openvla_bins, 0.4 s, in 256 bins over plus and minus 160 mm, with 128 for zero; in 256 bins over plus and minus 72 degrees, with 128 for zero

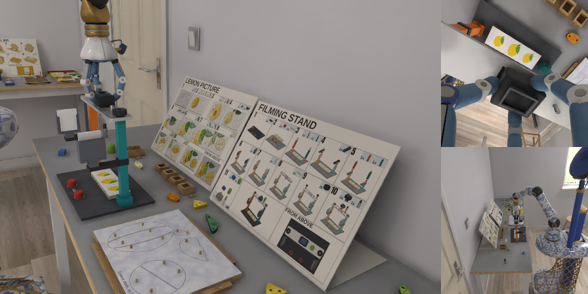R -311 -136 972, -2 95 32, 56 27 -78, 42, tips 0 -28 145, 26 15 146, -25 15 146. Base. Camera 476, 4 -94 -33

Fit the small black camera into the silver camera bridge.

128 128 128 128 128 128 87 128 113 133 151 139 139 105 138 139 128 128 128
